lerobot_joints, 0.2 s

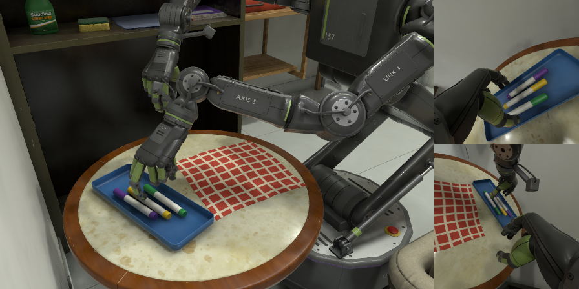R joints 101 44 -110 96 -88 41 -172, 543 -140 715, 0 -1 -100, 71 70 -1, 34, tips 15 23 124, 24 71 125, 6 71 125, -10 40 66, -21 39 59. L joints 58 1 -44 60 8 -82 54, 658 64 636, 0 0 -100, -95 -31 0, 68, tips 15 -5 125, 24 -88 125, 6 -88 125, -10 -40 67, -21 -39 60. Torso joints 176. Base. Camera 831 655 1087, -41 -76 -51, -88 48 -1
{"right_j1.pos": 101.4, "right_j2.pos": 44.3, "right_j3.pos": -110.1, "right_j4.pos": 96.1, "right_j5.pos": -88.0, "right_j6.pos": 40.7, "right_j7.pos": -172.2, "right_grip.pos": 35, "right_thumb_x.pos": 15.0, "right_thumb_y.pos": 22.5, "right_thumb_z.pos": 124.3, "right_index_x.pos": 23.8, "right_index_y.pos": 71.4, "right_index_z.pos": 125.4, "right_middle_x.pos": 6.1, "right_middle_y.pos": 71.3, "right_middle_z.pos": 125.3, "right_ring_x.pos": -10.0, "right_ring_y.pos": 40.4, "right_ring_z.pos": 66.4, "right_little_x.pos": -21.0, "right_little_y.pos": 38.8, "right_little_z.pos": 59.3, "left_j1.pos": 57.5, "left_j2.pos": 1.2, "left_j3.pos": -44.0, "left_j4.pos": 59.6, "left_j5.pos": 7.7, "left_j6.pos": -82.0, "left_j7.pos": 53.8, "left_grip.pos": 71, "left_thumb_x.pos": 14.9, "left_thumb_y.pos": -5.3, "left_thumb_z.pos": 124.5, "left_index_x.pos": 23.9, "left_index_y.pos": -88.3, "left_index_z.pos": 125.4, "left_middle_x.pos": 6.2, "left_middle_y.pos": -88.4, "left_middle_z.pos": 125.3, "left_ring_x.pos": -9.7, "left_ring_y.pos": -40.1, "left_ring_z.pos": 66.5, "left_little_x.pos": -21.5, "left_little_y.pos": -39.0, "left_little_z.pos": 60.0, "t1.pos": 175.6, "forward.pos": 0.0, "left.pos": 0.0, "turn_left.pos": 0.0}

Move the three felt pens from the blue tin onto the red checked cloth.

{"right_j1.pos": 101.4, "right_j2.pos": 44.3, "right_j3.pos": -110.1, "right_j4.pos": 96.1, "right_j5.pos": -88.0, "right_j6.pos": 40.7, "right_j7.pos": -172.2, "right_grip.pos": 35, "right_thumb_x.pos": 15.1, "right_thumb_y.pos": 21.8, "right_thumb_z.pos": 124.5, "right_index_x.pos": 23.9, "right_index_y.pos": 70.7, "right_index_z.pos": 125.6, "right_middle_x.pos": 6.0, "right_middle_y.pos": 70.9, "right_middle_z.pos": 125.4, "right_ring_x.pos": -10.1, "right_ring_y.pos": 40.5, "right_ring_z.pos": 66.6, "right_little_x.pos": -20.7, "right_little_y.pos": 38.8, "right_little_z.pos": 59.2, "left_j1.pos": 59.1, "left_j2.pos": -1.7, "left_j3.pos": -45.7, "left_j4.pos": 52.3, "left_j5.pos": 7.3, "left_j6.pos": -77.8, "left_j7.pos": 55.6, "left_grip.pos": 71, "left_thumb_x.pos": 15.0, "left_thumb_y.pos": -5.0, "left_thumb_z.pos": 124.5, "left_index_x.pos": 23.9, "left_index_y.pos": -88.5, "left_index_z.pos": 125.4, "left_middle_x.pos": 6.1, "left_middle_y.pos": -88.6, "left_middle_z.pos": 125.4, "left_ring_x.pos": -9.8, "left_ring_y.pos": -40.9, "left_ring_z.pos": 65.8, "left_little_x.pos": -21.3, "left_little_y.pos": -39.0, "left_little_z.pos": 60.1, "t1.pos": 175.7, "forward.pos": 0.0, "left.pos": -0.1, "turn_left.pos": 0.0}
